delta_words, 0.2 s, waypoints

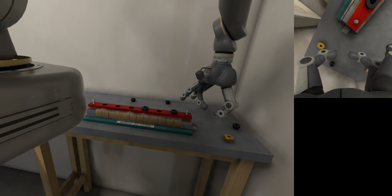R 247 198 450, 0 100 1, -41 -1 91, 30, tips 0 -28 158, 30 124 157, 0 25 160, -30 125 157. Base. Camera 268, 2 33 94, 100 -5 0

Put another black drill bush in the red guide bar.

R right 54 down 10 near 1 tipaway 1 open 1t500499500i500500500m500500500r500499500 B500500500
